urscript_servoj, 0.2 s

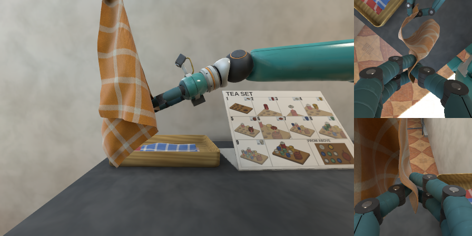R joints 93 57 -62 105 124 -36 48, 491 68 1001, -1 91 -41, 100 1 0, 0, tips 0 -8 147, 12 3 148, -12 3 148. L joints 154 61 -87 85 -51 109 -77, 436 127 1218, 0 0 -100, -75 -66 0, 0, tips 0 4 146, 12 -4 148, -12 -5 146. Torso joints 409. Base. Head 0 6. Camera 191 0 1002, 99 0 -10, 0 -100 0
servoj([1.6254, 1.0025, -1.0832, 1.8318, 2.1579, -0.6199, 0.8304]) # right
rq_move(255) # right
set_thumb([0.000, -0.008, 0.147]) # right
set_index([0.012, 0.003, 0.148]) # right
set_middle([-0.012, 0.003, 0.148]) # right
servoj([2.6863, 1.0710, -1.5249, 1.4868, -0.8815, 1.8949, -1.3521]) # left
rq_move(255) # left
set_thumb([0.000, 0.004, 0.146]) # left
set_index([0.012, -0.004, 0.148]) # left
set_middle([-0.012, -0.005, 0.146]) # left
set_torso([0.409])
set_base([0.000, 0.000, 0.0000])
set_head([0.0005, 0.1003])

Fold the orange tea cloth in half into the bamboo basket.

servoj([1.6743, 1.0334, -1.1006, 1.8336, 2.1488, -0.6727, 0.8736]) # right
set_thumb([0.000, 0.006, 0.140]) # right
set_index([0.012, -0.009, 0.142]) # right
set_middle([-0.012, -0.008, 0.142]) # right
servoj([2.6769, 1.0702, -1.5174, 1.4766, -0.8906, 1.9013, -1.3947]) # left
set_thumb([0.000, -0.008, 0.140]) # left
set_index([0.012, 0.007, 0.142]) # left
set_middle([-0.012, 0.003, 0.142]) # left
set_base([0.000, 0.000, -0.0002])
